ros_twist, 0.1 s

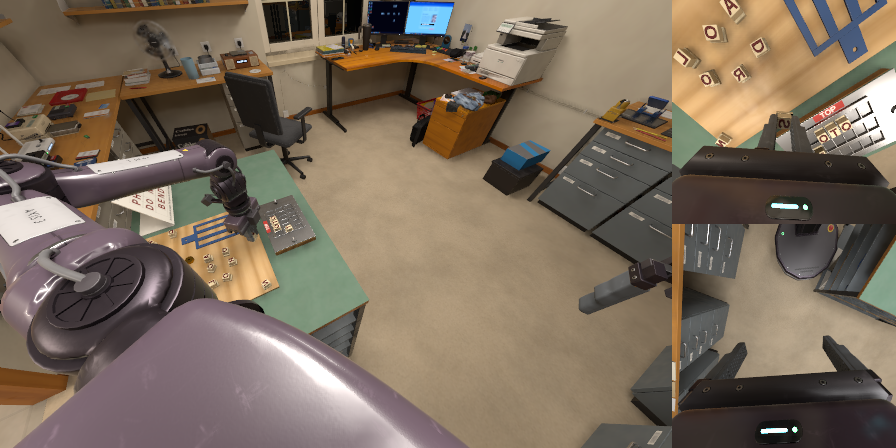R 387 -217 380, 0 0 -100, 0 100 0, 110. L 319 518 83, 0 0 -100, 93 37 0, 18. Base. Head 35 50. Camera 117 46 661, 52 37 -77, 57 -82 0

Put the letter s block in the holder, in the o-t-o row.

right_twist: {linear: {x: 0.000, y: 0.000, z: 0.000}, angular: {x: 0.00, y: 0.00, z: 0.00}}
right_gripper: {position: 0.110}
left_twist: {linear: {x: 0.068, y: -0.034, z: 0.004}, angular: {x: 0.00, y: 0.01, z: 1.89}}
left_gripper: {position: 0.010}
cmd_vel: {linear: {x: 0.000, y: 0.000}, angular: {z: 0.00}}
head: {pan: 0.00, tilt: 0.00}
